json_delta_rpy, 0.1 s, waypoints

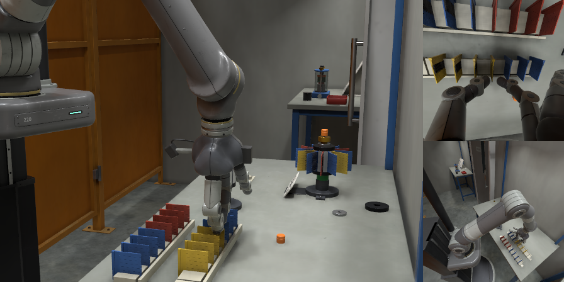R 558 125 936, -5 12 -99, -39 91 13, 13, tips 0 -19 176, 30 123 159, 0 17 178, -30 123 158. Base. Camera 1180 -692 1296, -61 77 -20, 79 62 0

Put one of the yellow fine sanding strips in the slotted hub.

{"arm": {"position": {"x": 0.4, "y": 0.1, "z": -15.2}, "rotation": {"roll": -0.2, "pitch": -0.3, "yaw": -0.1}, "grip": 0.00, "thumb": {"thumb_x": 0.0, "thumb_y": 7.8, "thumb_z": 0.0}, "index": {"index_x": 0.0, "index_y": 2.5, "index_z": -2.4}, "middle": {"middle_x": 0.0, "middle_y": -6.6, "middle_z": 0.1}, "ring": {"ring_x": 0.0, "ring_y": 1.7, "ring_z": -1.7}}}
